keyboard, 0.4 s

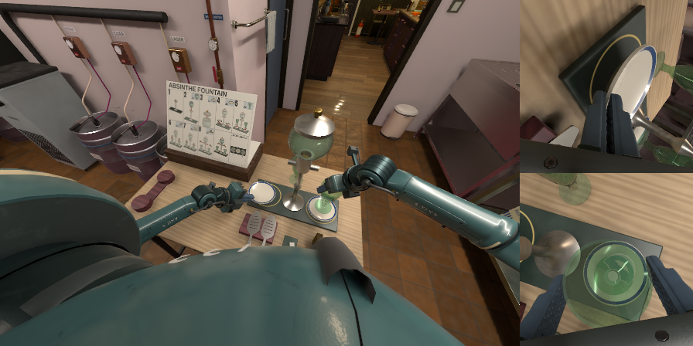R 248 483 354, -8 90 43, 98 0 19, 77. L -39 583 381, 64 65 42, 54 -76 35, 3. Base. Head 20 49. Camera 642, 0 75 66, 100 0 0

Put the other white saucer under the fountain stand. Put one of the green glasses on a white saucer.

R> x4 L> d12 f6 w8 x3
